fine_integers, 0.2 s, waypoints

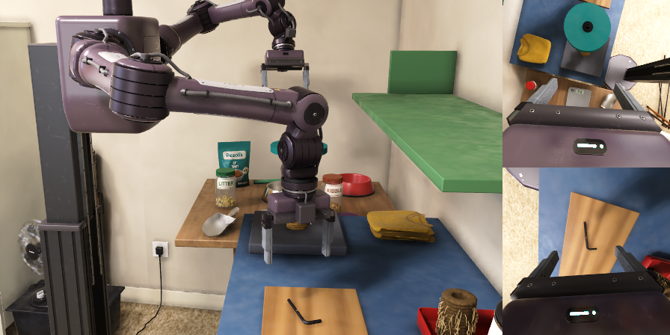R 496 -352 137, 0 0 -100, 94 34 0, 110. L 468 231 382, 7 -42 -91, -99 -17 0, 110. Base. Camera 467 -1263 556, -7 96 -26, 100 7 0
49584,-35219,13702,17983,25748,49,10979,46765,23066,38174,21571,-18174,4765,10959,0,0,0

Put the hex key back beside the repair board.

49509,-35235,15032,17999,25783,32,10979,46777,23055,38133,21570,-18168,4764,11000,-6,-3,1
